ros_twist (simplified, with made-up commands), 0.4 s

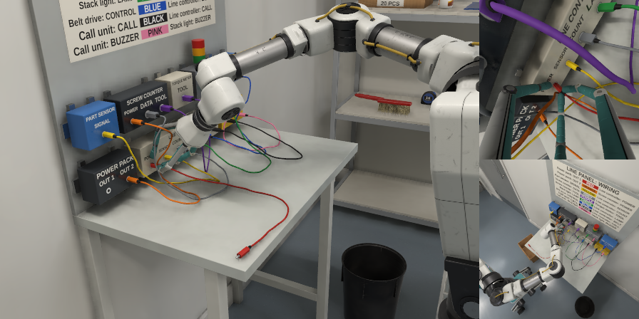R 791 -34 71, 73 6 -68, -68 -5 -73, 19, tips 0 -24 199, 9 9 198, -6 9 197. Base. Camera -56 759 584, 54 -73 -41, -81 -58 -4

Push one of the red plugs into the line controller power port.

twist: {linear: {x: 0.003, y: 0.001, z: 0.002}, angular: {x: 0.00, y: 0.00, z: 0.00}}
gripper: {position: 0.007}
thumb: {thumb_x: 0.000, thumb_y: 0.000, thumb_z: 0.000}
index: {index_x: 0.001, index_y: 0.002, index_z: 0.000}
middle: {middle_x: 0.000, middle_y: 0.000, middle_z: 0.000}
cmd_vel: {linear: {x: 0.000, y: 0.000}, angular: {z: 0.000}}
